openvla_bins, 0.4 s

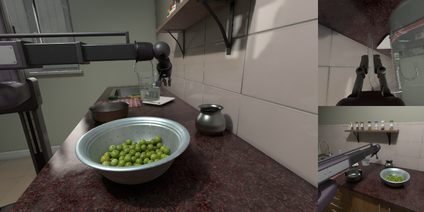R 43 -113 794, 17 56 81, -95 -11 28, 9. Camera 293, -4 -96 -27

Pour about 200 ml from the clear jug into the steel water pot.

134 138 92 129 153 134 1
